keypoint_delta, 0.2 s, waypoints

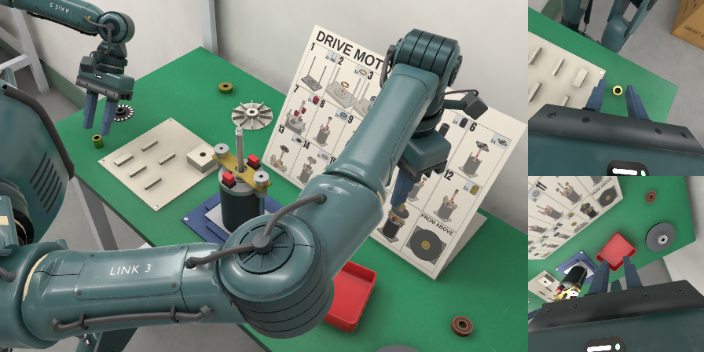R 178 541 489, -1 100 -1, 45 0 -89, 26. L -354 730 835, -27 82 -50, -88 0 48, 36. Base. Camera 1587, 0 73 69, 100 0 0

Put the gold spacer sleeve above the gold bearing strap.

R499500501 L495521502504500499496499503 B500500500
